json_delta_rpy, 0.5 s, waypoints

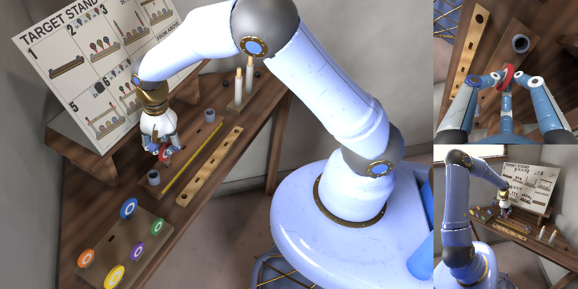R 511 -106 890, -1 0 -100, 92 -40 -1, 1, tips 0 -10 146, 5 6 143, -5 6 144. Base. Camera 286 490 1620, 9 -65 -75, -99 -13 -1

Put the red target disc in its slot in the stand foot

{"arm": {"position": {"x": 0.1, "y": 0.1, "z": -22.2}, "rotation": {"roll": 0.0, "pitch": -0.1, "yaw": 0.0}, "grip": 0.21, "thumb": {"thumb_x": 0.0, "thumb_y": 27.9, "thumb_z": -19.0}, "index": {"index_x": -26.8, "index_y": -18.3, "index_z": -26.9}, "middle": {"middle_x": 27.9, "middle_y": -19.2, "middle_z": -27.0}}, "base": {"forward": 0.3, "left": 0.0, "turn_left": 0.0}}
